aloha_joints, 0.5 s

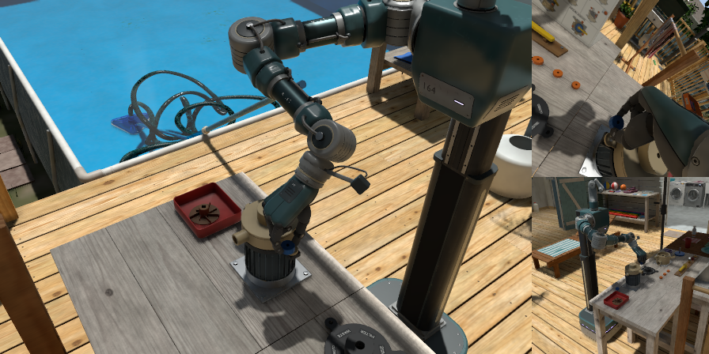R joints 83 28 -102 114 40 -79 96, 508 20 180, 1 1 -100, 100 0 1, 10, tips 15 29 124, 15 64 125, 6 44 63, -10 42 56, -22 42 51. Torso joints 782. Base. Camera 907 528 856, -44 -65 -62, -82 57 0
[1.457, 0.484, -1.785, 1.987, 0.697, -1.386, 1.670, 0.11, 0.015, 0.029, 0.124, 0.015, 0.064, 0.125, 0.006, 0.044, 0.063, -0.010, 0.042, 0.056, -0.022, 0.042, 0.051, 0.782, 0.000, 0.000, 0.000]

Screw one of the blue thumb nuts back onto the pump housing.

[1.458, 0.524, -1.783, 2.076, 0.696, -1.430, 1.695, 0.00, 0.017, 0.048, 0.118, 0.018, 0.045, 0.118, 0.006, 0.044, 0.062, -0.010, 0.042, 0.056, -0.021, 0.041, 0.051, 0.782, 0.000, 0.000, 0.000]
